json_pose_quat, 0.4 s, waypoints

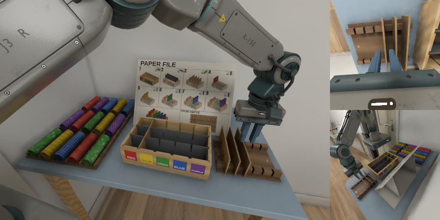R 503 -460 101, 0 0 -100, -11 99 0, 18. Camera 95 -321 427, 80 26 -54, 30 -95 -1
{"arm": {"position": [0.503, -0.460, 0.101], "rotation": [0.001, 0.057, -0.998, -0.002], "gripper": 0.018}}

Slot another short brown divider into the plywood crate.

{"arm": {"position": [0.504, -0.459, 0.060]}}
